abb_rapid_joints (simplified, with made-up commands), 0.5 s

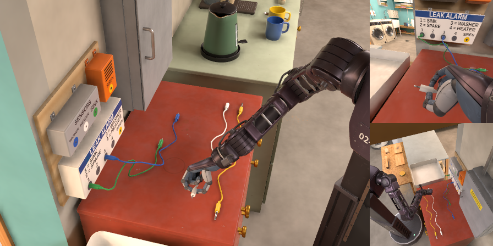R joints -40 32 12 118 -3 -43 102, 314 -359 47, 50 27 -82, 41 -91 -4, 2, tips 15 27 90, 18 47 91, 5 37 57, -8 34 52, -18 33 46. Torso joints 888. Base. Camera 840 211 991, -49 -57 -66, -76 65 0
MoveAbsJ [-40.2,31.9,11.8,117.9,-2.8,-43.1,101.8], v10, fine, tool0;
g_MoveTo 2.3;
Set_thumb [14.8,26.8,90.3];
Set_index [17.8,46.7,91.3];
Set_middle [5.4,36.6,57.0];
Set_ring [-7.8,33.6,51.6];
Set_little [-17.8,33.2,46.5];
Set_torso [887.6];
Set_base [0.0,0.0,0.0];

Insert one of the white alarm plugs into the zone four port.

MoveAbsJ [-43.5,46.3,29.0,116.8,29.3,-48.5,109.4], v300, fine, tool0;
g_MoveTo 0.0;
Set_thumb [15.9,37.7,84.7];
Set_index [17.6,36.8,84.8];
Set_middle [5.4,36.7,53.6];
Set_ring [-8.0,34.6,48.1];
Set_little [-17.8,33.8,44.1];
Set_base [0.1,-0.2,0.0];
